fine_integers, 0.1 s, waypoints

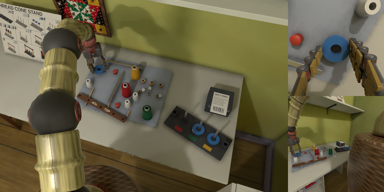R 791 4 877, 0 0 -100, -1 100 0, 55. Base. Camera -16 -197 1931, 49 -2 -87, -13 -99 -4
79065,424,87668,-231,31407,-37,5486,0,0,0

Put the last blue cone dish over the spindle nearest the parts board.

76983,-1822,93372,-116,31399,0,4581,-18,55,11
